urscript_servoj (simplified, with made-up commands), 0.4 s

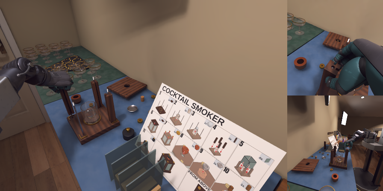R joints -42 93 89 -22 -50 65, 610 460 1070, 13 40 -91, 99 -14 8, 23, tips 15 28 123, 22 68 122, 5 64 124, -8 28 64, -17 31 56. Torso joints 706. Base. Camera 337 -225 1457, 64 52 -56, 61 -79 -2
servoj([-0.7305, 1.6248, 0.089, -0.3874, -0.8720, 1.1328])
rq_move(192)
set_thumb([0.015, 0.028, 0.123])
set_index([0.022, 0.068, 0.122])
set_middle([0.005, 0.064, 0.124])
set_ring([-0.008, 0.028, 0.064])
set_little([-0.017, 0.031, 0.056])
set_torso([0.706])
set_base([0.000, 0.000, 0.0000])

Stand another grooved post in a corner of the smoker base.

servoj([-0.7309, 1.5762, 0.088, -0.4056, -0.8285, 1.1580])
rq_move(233)
set_thumb([0.014, 0.054, 0.114])
set_index([0.022, 0.065, 0.121])
set_middle([0.005, 0.042, 0.113])
set_ring([-0.008, 0.029, 0.063])
set_little([-0.017, 0.031, 0.058])
